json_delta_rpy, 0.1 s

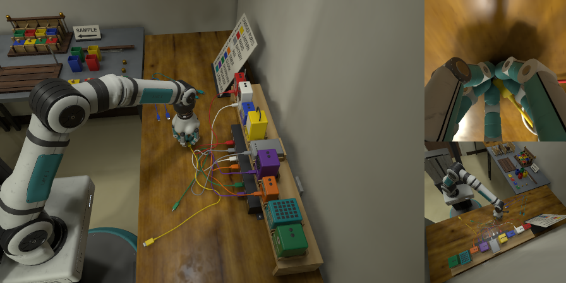R 509 377 17, 0 -1 -100, 27 -96 1, 14, tips 0 -13 147, 12 -4 147, 11 11 149, -12 10 148, -12 -4 147. Base. Camera 511 -348 906, 8 62 -78, 99 -12 1

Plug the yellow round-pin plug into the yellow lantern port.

{"arm": {"grip": 0.00, "index": {"index_x": -1.2, "index_y": 0.2, "index_z": 0.8}}}
